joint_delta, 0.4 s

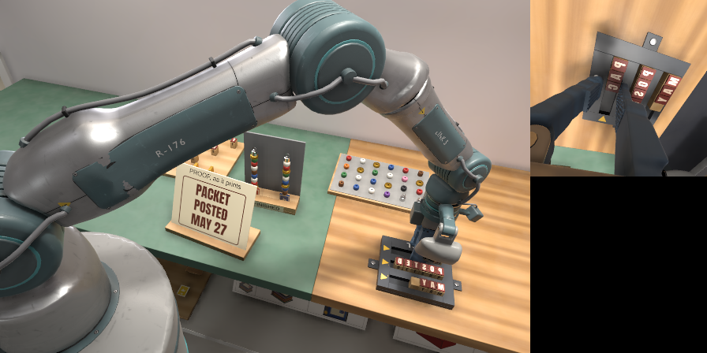R joints 69 63 71 -2 47 -141, 264 -633 32, -3 1 -100, -96 29 3, 26. Torso joints 294. Base. Camera -249 -298 686, 76 0 -65, 2 -100 2

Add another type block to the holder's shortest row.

R499480510500511501500 B500500500
